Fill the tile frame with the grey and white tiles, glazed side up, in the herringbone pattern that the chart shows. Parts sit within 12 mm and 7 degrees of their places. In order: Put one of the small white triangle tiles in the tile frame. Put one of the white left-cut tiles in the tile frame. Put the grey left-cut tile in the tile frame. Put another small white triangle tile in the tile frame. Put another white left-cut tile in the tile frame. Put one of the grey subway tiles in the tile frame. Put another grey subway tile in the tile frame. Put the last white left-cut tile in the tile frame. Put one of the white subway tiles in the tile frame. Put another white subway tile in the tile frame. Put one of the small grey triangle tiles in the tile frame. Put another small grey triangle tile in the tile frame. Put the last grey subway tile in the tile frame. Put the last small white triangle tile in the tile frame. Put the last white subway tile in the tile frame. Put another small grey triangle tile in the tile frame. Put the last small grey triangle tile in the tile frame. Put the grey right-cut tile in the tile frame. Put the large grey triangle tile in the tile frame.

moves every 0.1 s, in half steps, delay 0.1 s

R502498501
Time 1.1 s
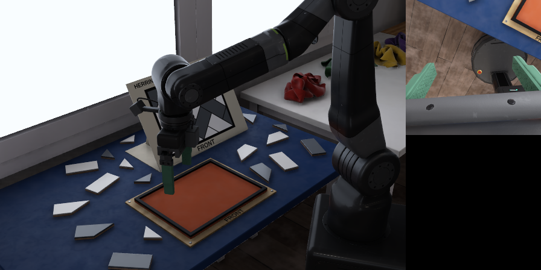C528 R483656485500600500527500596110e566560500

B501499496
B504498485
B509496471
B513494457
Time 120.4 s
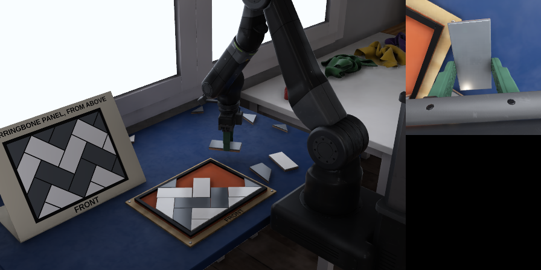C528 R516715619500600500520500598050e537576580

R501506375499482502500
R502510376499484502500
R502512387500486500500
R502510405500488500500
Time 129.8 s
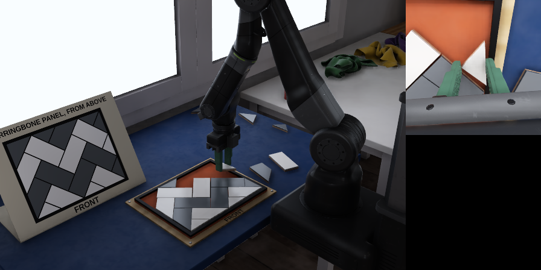C528 R513718592500600500566500575034e531573564

R515502488498508499500
R505500496
hold
hold
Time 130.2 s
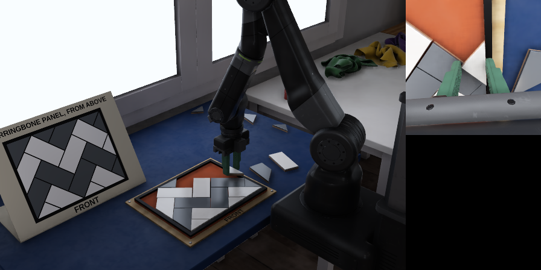C528 R517719589500600499572500570034e532572563

R500502500
R500506500
R500508500
R500510500
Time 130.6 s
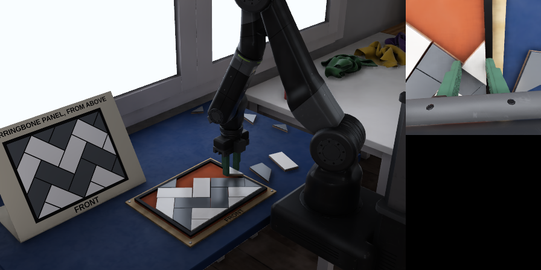C528 R517720589500600499571500570034e531573564

R503508499
R504506498
R504504498502500501510
R503500499502500501508
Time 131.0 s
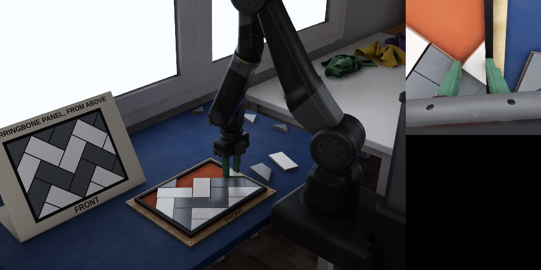C528 R517721589500600499571500570034e529574565

hold
hold
R501500498
hold
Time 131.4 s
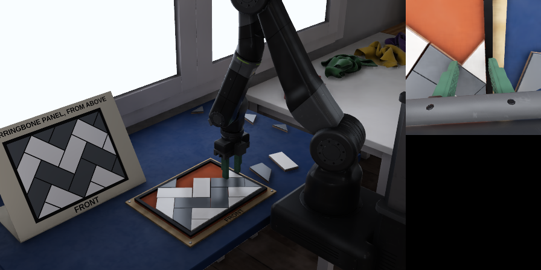C528 R517721589500600500571500570042e529574565

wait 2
R503494499
R506490502500500500522
R518482510500504500500
R533478520500508500500
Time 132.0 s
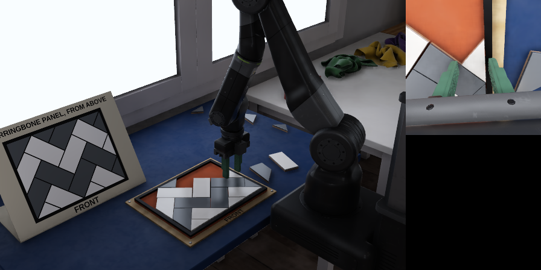C528 R518721589500600500571500570042e530573564

R555480533500512500500
R574486543500516500500
R588494552500520500500
R593502556500522500500
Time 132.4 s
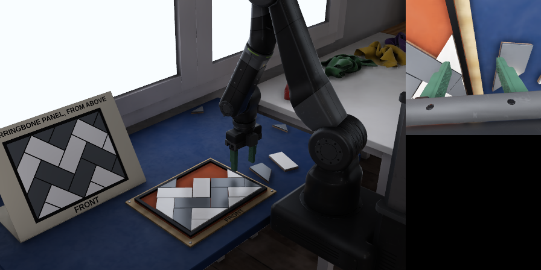C528 R529717596500600500577500563064e539570569

R595506555501522498500
R594508554501522498500
R584508550501520498500
R574508543501516498500
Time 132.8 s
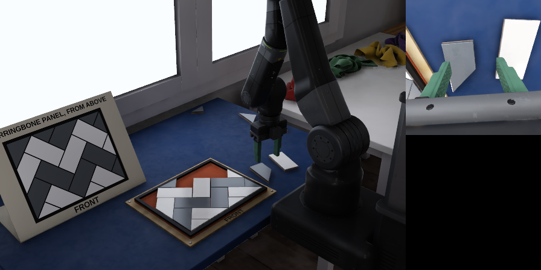C528 R549718608499600499587501550064e550571580

R552506530501512498500
R531504519501508498500
R514502507
hold
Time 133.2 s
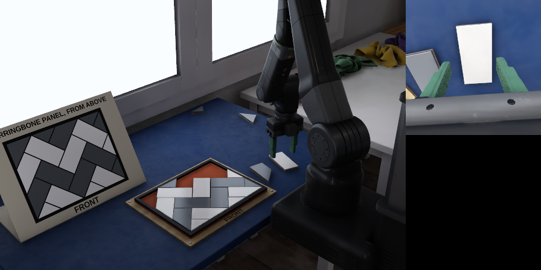C528 R561719615500600499591501541064e557572588

hold
hold
hold
hold
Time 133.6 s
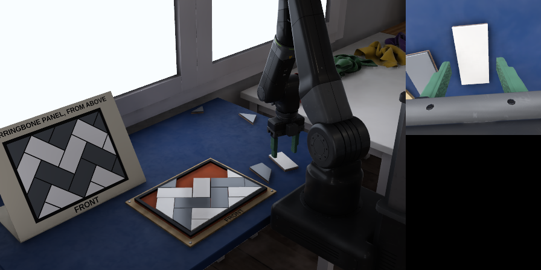C528 R561719616500600500591500541064e557572588

hold
R498500499
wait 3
R499510497
R499520497
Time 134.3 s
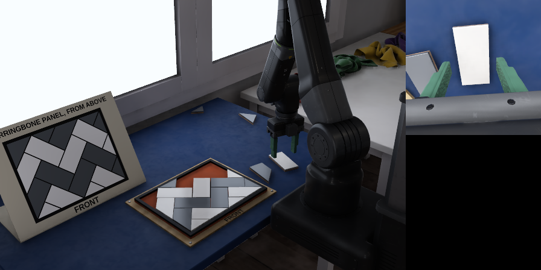C528 R561719616500600500591500541064e557572588

R501526498
R501524498
R501516498
R501506498500500500481
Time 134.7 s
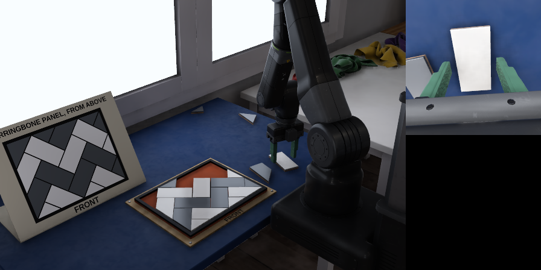C528 R561725615500600500591500541064e554576593

hold
R498500499
hold
hold
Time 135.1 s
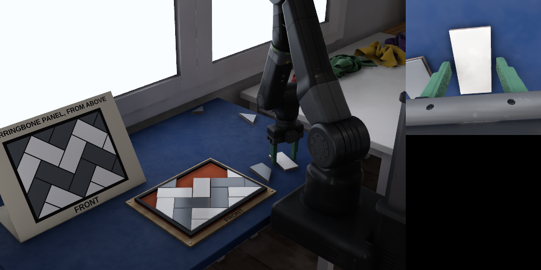C528 R561726615500600499591500541058e553577594

R501498498
hold
R501490498502500501494
R498478496502498501500
R482462490500490500500
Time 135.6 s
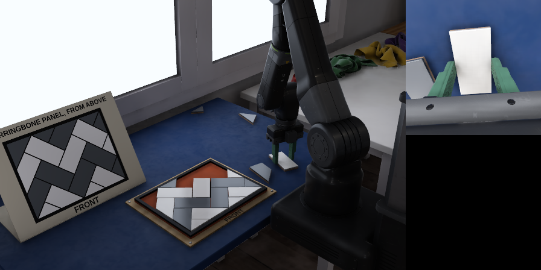C528 R561725616500600500591500541050e554577594

R464452485500480500500
R439458476500468500500
R419472467500458500500
R405486462500448500500
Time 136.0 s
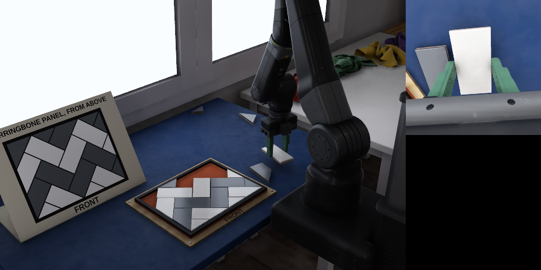C528 R553716612500600500584500554050e553570582

R399496460499444502500
R396502458499444502500
R396504458499444502500
R396506458499442502500
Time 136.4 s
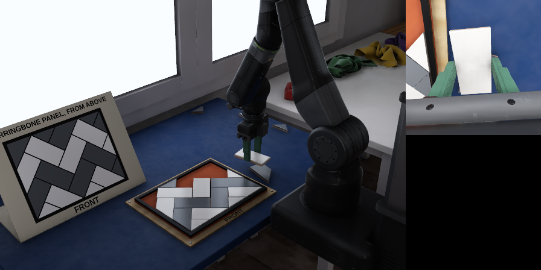C528 R532715604500600500556500583050e542570572

R397510459499444502500
R407514463500450500500
R422514469500456500500
R445510477499468502500
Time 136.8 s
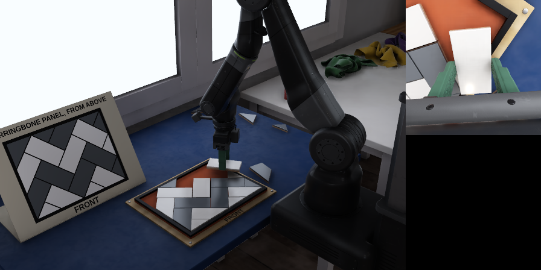C528 R509717596501600500518500598050e530573565

R467504485499482502500
R485500494499492502500
hold
hold
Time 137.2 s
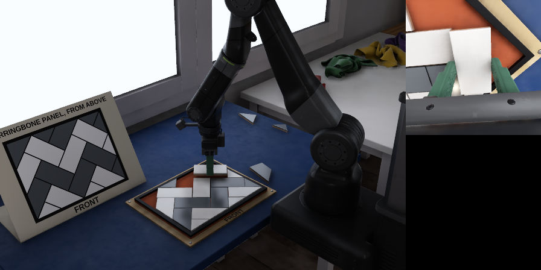C528 R501718592500600500502500600050e526576563

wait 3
R503498499
R504498501
hold
hold
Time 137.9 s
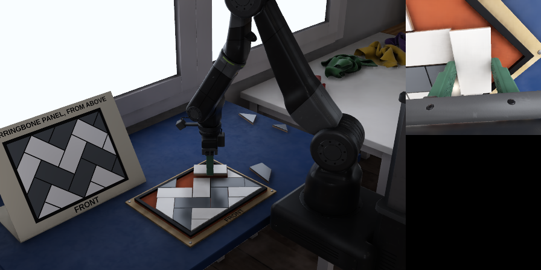C528 R501718592500600500502500600050e526576563

hold
R503500499
R503506499500498500500
R500510500
R500510500
